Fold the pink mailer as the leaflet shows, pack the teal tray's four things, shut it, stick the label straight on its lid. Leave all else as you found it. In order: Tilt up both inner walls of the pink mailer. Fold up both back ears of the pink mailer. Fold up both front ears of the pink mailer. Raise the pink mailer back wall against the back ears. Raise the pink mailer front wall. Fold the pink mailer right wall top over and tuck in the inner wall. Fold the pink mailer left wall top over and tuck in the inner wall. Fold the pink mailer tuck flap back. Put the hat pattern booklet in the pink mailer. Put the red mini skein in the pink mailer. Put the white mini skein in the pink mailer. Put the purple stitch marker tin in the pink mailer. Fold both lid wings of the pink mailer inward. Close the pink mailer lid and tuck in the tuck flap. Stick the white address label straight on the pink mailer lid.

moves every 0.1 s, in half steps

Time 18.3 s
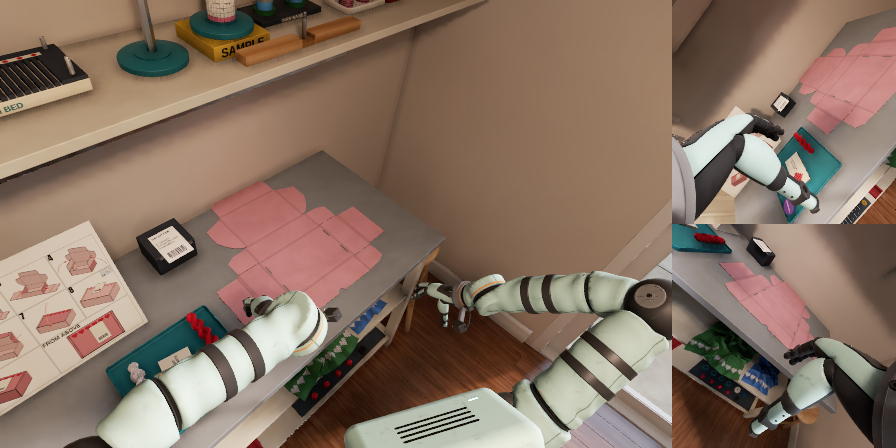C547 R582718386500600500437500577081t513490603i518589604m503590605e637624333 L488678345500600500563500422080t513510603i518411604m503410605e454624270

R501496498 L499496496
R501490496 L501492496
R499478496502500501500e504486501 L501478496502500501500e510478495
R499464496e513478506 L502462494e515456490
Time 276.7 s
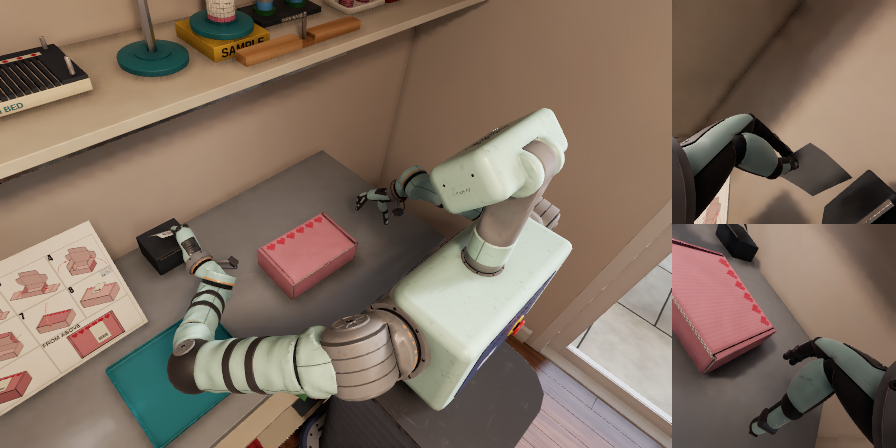C547 R551722468501600500418500557081t512490603i518587605m504589605e641696445 L419712428437547562534588467000t513468604i515460605m506462553e460680326

Lt502491497i500504498m500500499
hold
hold
hold
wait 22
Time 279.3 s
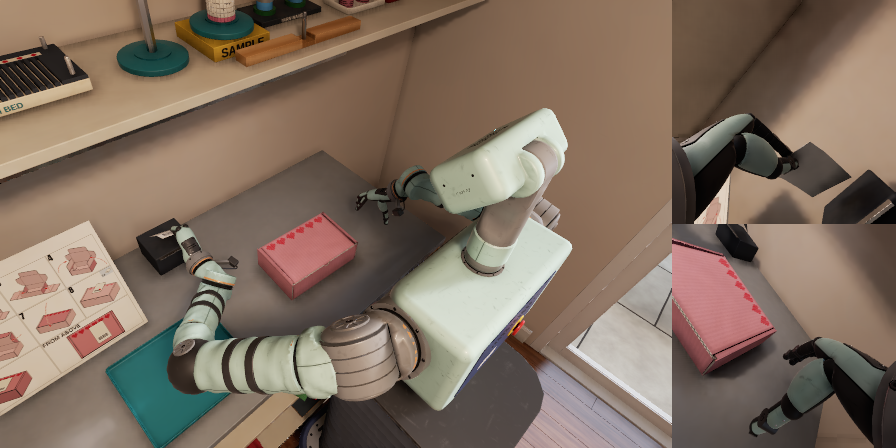C547 R551721468501600500418500557081t512490603i518587605m504589605e641696445 L419712428437547562534588467000t513468604i514459605m506462552e460680326

Lt503491497i500503499
hold
hold
hold
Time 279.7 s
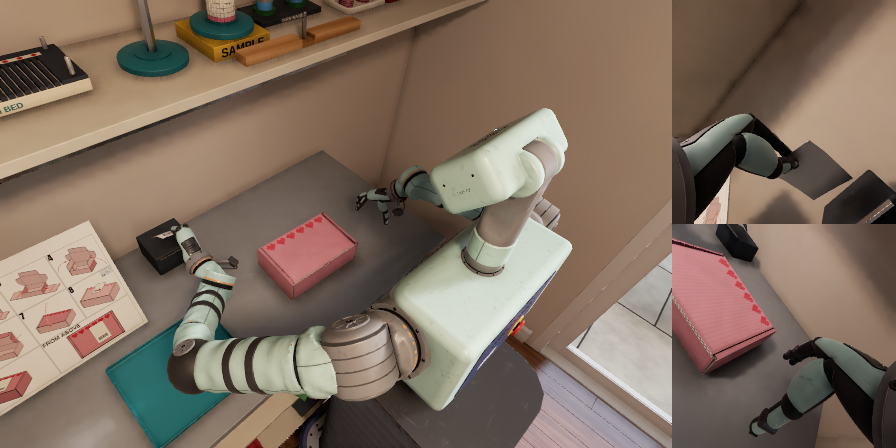C547 R551721468501600500418500557081t512490603i518587605m504589605e641696445 L419712428437547562534588467000t513467604i514459605m506462552e460680326

hold
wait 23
R490494502499488501500t500508502i500497501m500496501 L547492503500502500500
R477494504499474501500t500514502i500492501m500490501 L594488508499504499500
R475494506501470501500t500517501i500489500m500487500 L608486511499504499500
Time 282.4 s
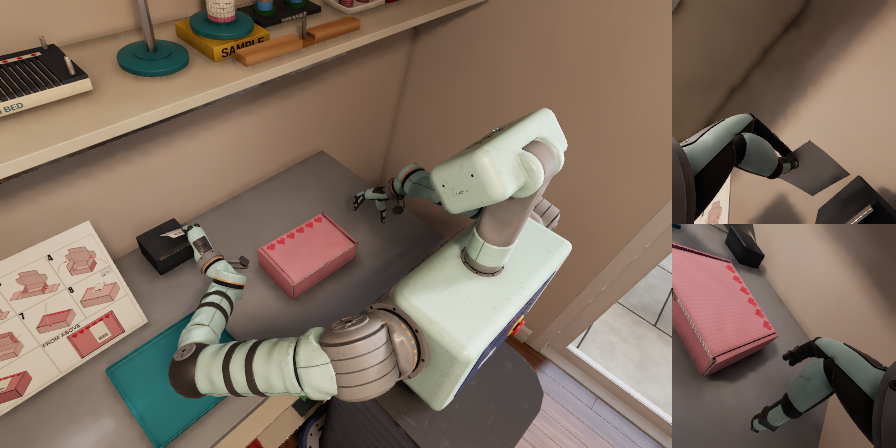C547 R549721468500600500413500549077t512496604i518584606m504585606e640695447 L429711429438548562534588466000t513467604i514459605m506462552e461682325

R475492506501470501500m500489499 L608486511499504499500e514522505
R475492506500468500500t500510500m500489500 L608490511499504499500e517524514
R475494504500468500500i500494499m500488500 L608492514e525530518
R475494504500470500500t500506500i500490500m500495500 L605494514500502500500e532536524
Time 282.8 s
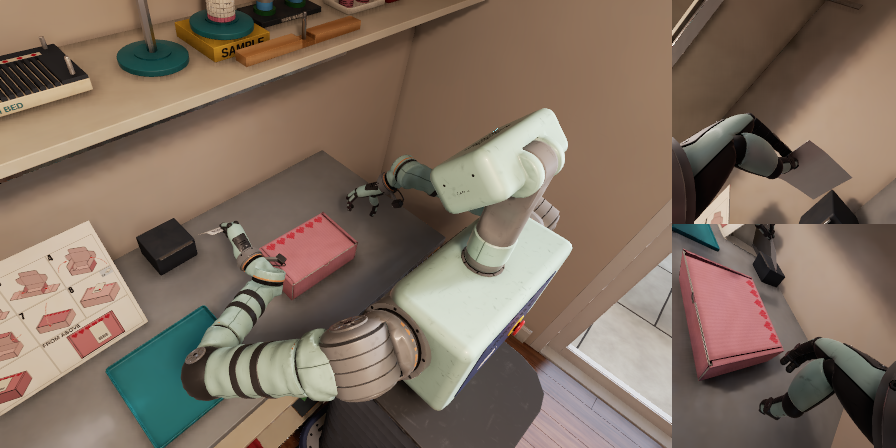C547 R543720470500600500404500527050t512510605i518575605m504571605e636692452 L453709432440550563534587464000t513467604i514459605m506462552e465688327

R475494504500470500500i500494500m500495500 L607498515500502500500e536538529
R473492505500470500500i500495500m500497500 L608500516500502500500
R473492505500470503500t501503500m500498500 L607502518500502500500
R475494504500470503500t501514498i499490499m500495499e466498512 L607504521e557538542
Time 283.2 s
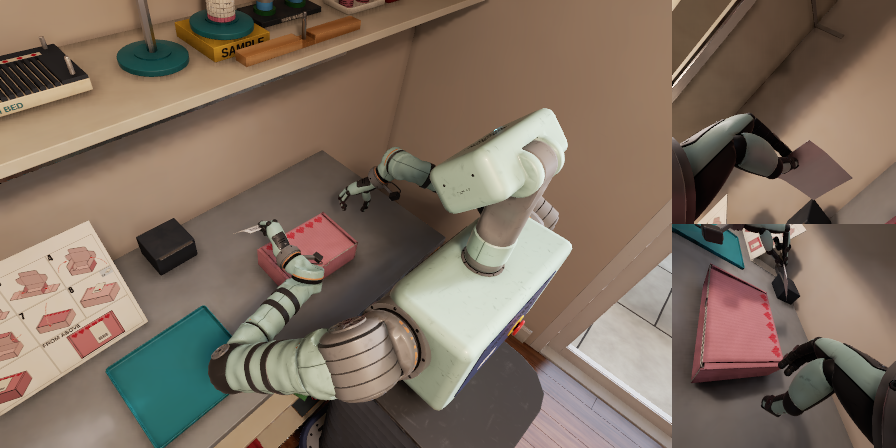C547 R537720471500600500400500504040t512514604i518567605m504566605e630689456 L477709436441550563534587463000t513467604i514459605m506462552e475697334

R475494504500470500500t500502500i500498500m500499500e462496511 L607506521e559534545
R475492504500470500500t500497500 L605506519e565532545
R473492502500470500500 L604506521e571528542
R473494502500468500500 L605506519e575524543
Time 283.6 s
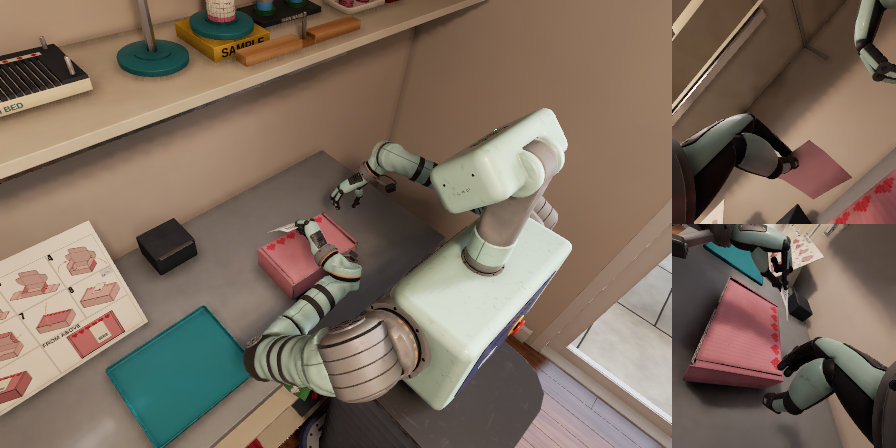C547 R532719472500600500401500483035t513517604i518564605m504564605e622688459 L497711440441550563534587463000t513467604i514459605m506462552e490704344

R472494501501470501500 L597506517e572518537
R470496497500470500500 L561520508e549512521
R469496493501470499500 L523534496
R466500484501470499500 L507538490
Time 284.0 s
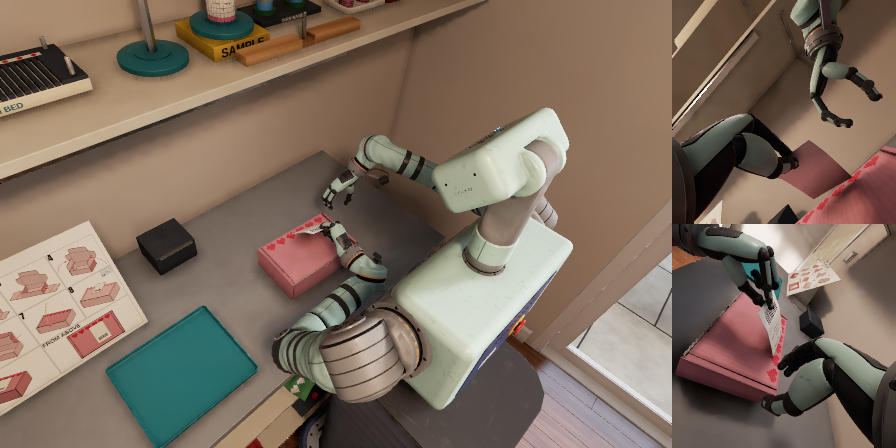C547 R525719473500600500409500458038t513514604i518565605m504564605e612686461 L514716443441550563534587463000t513467604i514459605m506462552e501708348

R465500478501472501500 L505534489
R478500482501482501500 L504520490
L503504494
hold
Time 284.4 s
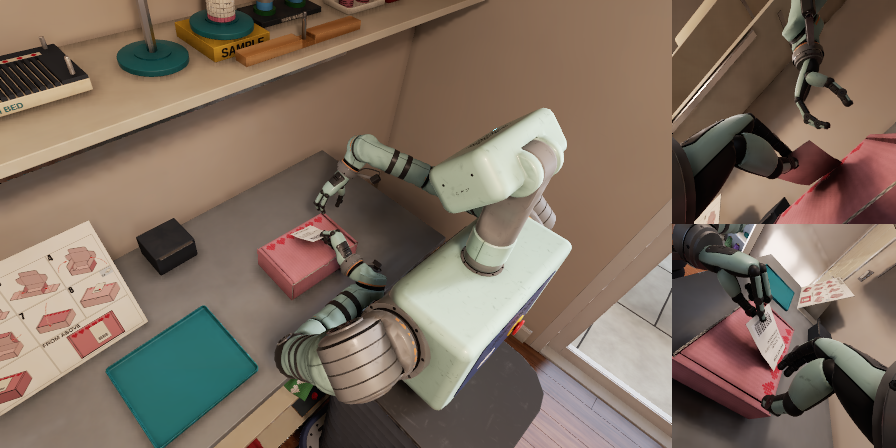C547 R520719470500600500416500446038t513514604i518565605m504564605e606686461 L515721442441550564534587463000t513467604i514459605m506462552e503709347

hold
hold
hold
R497496497
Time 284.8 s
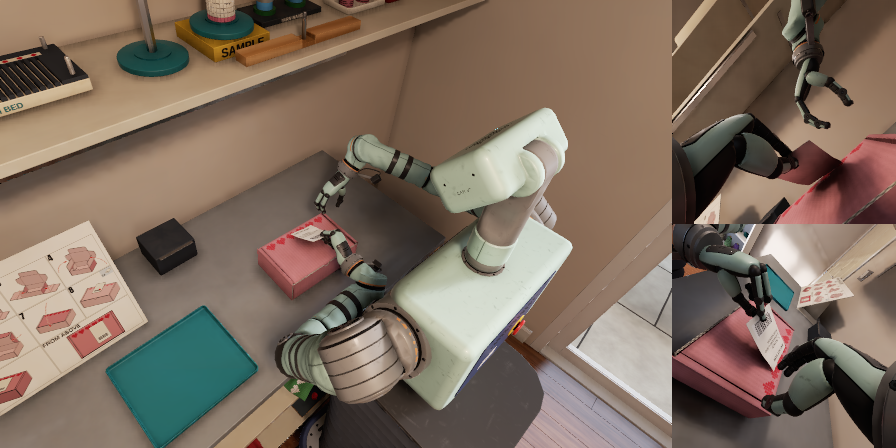C547 R520719470500600500416500446038t513514604i518565605m504564605e606686461 L515721442441550564534587463000t513467604i514459605m506462552e503709347

L498496496
R500498497
hold
hold
hold
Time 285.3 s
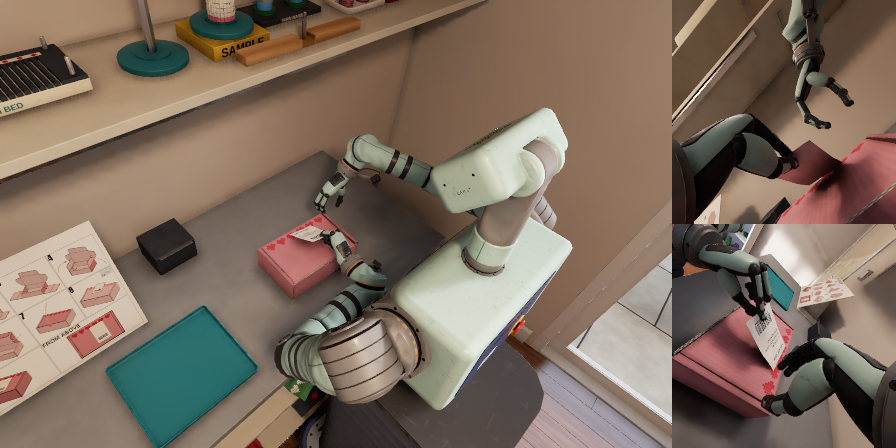C547 R520720470500600500416500446038t513514604i518565605m504564605e605686461 L515721442441550564534587463000t513467604i514459605m506462552e503709347

L498498496505496494500
L497498497510494490500
L497498497511492488500
R500496497 L498498496511492488500
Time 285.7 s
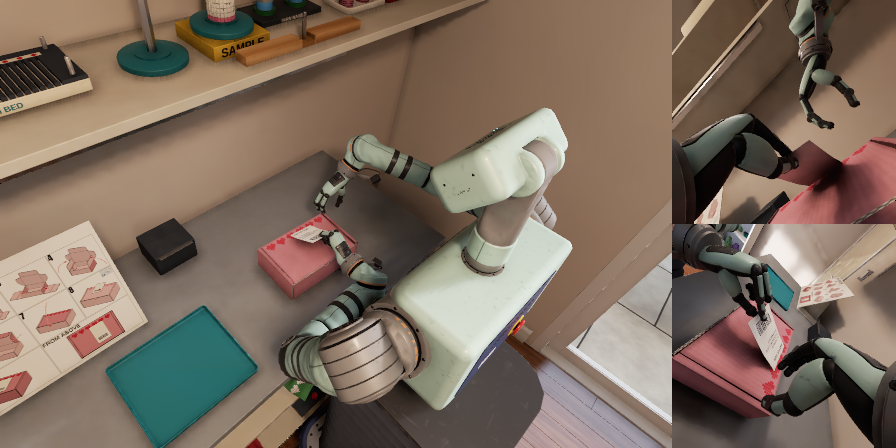C547 R520720470500600500416500446038t513514604i518565605m504564605e605686461 L514721442442550564541586469000t513467604i514459605m506462552e506710346

L500498497507496493500
hold
hold
R477500478500496500500 L503506491501500499500
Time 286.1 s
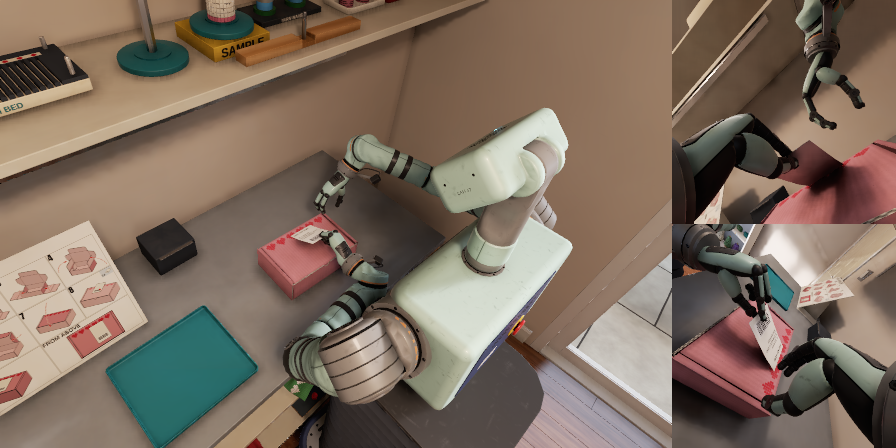C547 R520719470500600500416500446038t513514604i518565605m504564605e605686461 L514722442442550564544586473000t513467604i514459605m506462552e507710346

R456504459500492500500 L505516489503500497500
R449506452500492500500 L507520490
R449508452500492500500 L505520491
R450512453500492500500 L504520493
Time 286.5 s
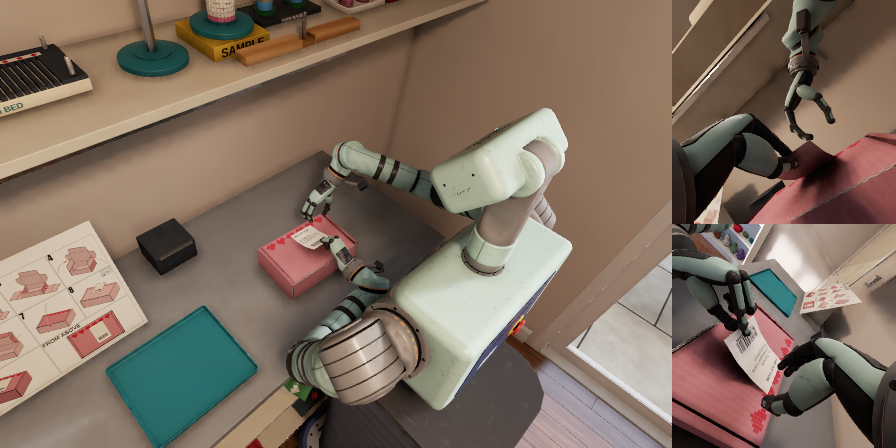C547 R509722461500600500419500441038t513514604i518565605m504564605e596687458 L515726440443550565545585474000t513467604i514459605m506462552e509712345

R455518458500492500500 L504518496e504500504
R469534471 L503510497e500498506
R487550485501498501500 L500502497
R497544494
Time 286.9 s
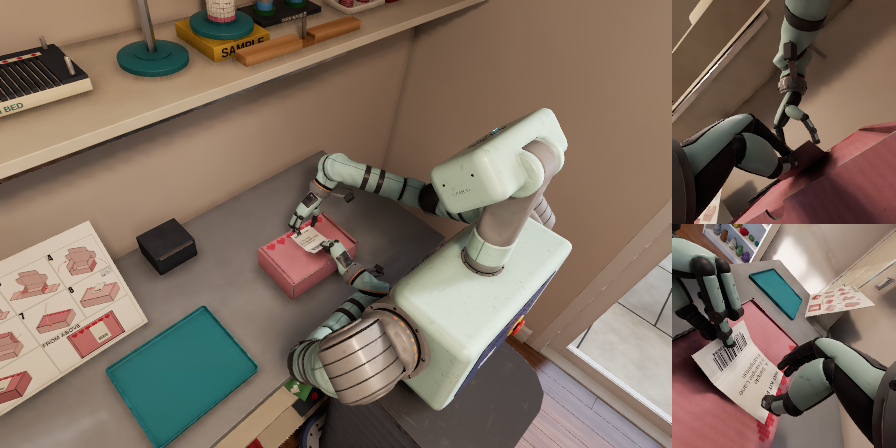C547 R502728455500600500422500438038t513514604i518565605m504564605e589689454 L516729440443550565545585474000t513467604i514459605m506462552e510712345

R501528499
R500512497500500500500
hold
R501506499t500501500m500501500
